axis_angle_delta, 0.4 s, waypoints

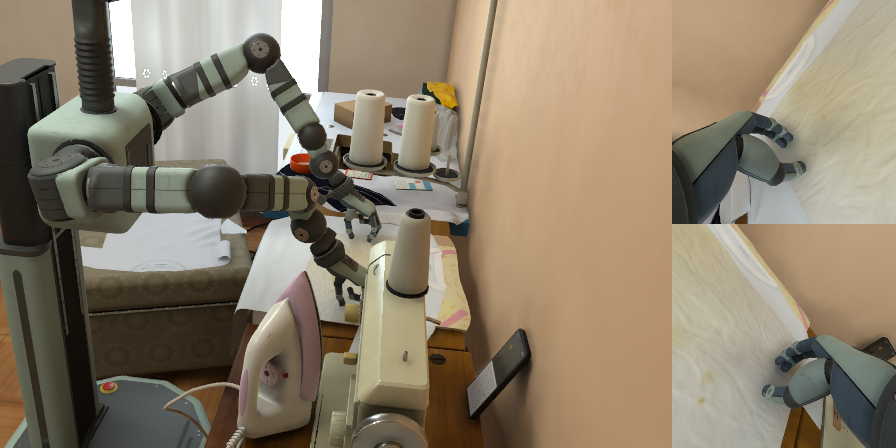R 588 -75 27, 1 1 -100, 100 -3 1, 30, tips 13 18 104, 20 61 105, 5 61 105, -8 34 56. L 588 224 26, 3 0 -100, -100 3 -3, 30, tips 13 -18 104, 20 -60 106, 5 -61 105, -9 -34 56. Camera 608 -1264 811, -5 89 -45, 99 9 6

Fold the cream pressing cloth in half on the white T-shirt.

right position: 0.0 0.0 -0.3; gripper: 3.0; thumb: 0.0 0.0 0.0; index: -0.1 0.0 0.0; middle: -0.1 0.0 0.0; ring: 0.0 0.0 0.0
left position: 0.0 -0.1 -0.2; gripper: 3.1; thumb: 0.0 0.0 0.0; index: 0.0 0.0 0.0; middle: 0.0 0.0 0.0; ring: 0.0 0.0 0.0
